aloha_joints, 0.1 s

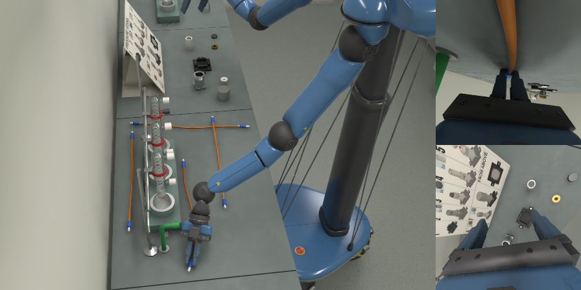R joints 52 36 83 13 -101 -170, 491 -666 1083, 37 -10 -93, -80 -54 -25, 94. L joints 14 28 37 -55 -48 87, 602 486 819, 26 70 -67, -94 35 0, 14. Torso joints 772. Base. Camera 643 1377 2213, -10 -71 -70, -99 12 1
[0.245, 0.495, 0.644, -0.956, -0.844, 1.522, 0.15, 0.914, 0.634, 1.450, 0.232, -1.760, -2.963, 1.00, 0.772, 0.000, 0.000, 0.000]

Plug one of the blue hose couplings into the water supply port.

[0.245, 0.496, 0.643, -0.956, -0.844, 1.522, 0.00, 0.913, 0.634, 1.450, 0.232, -1.760, -2.962, 1.00, 0.772, 0.000, 0.000, 0.000]
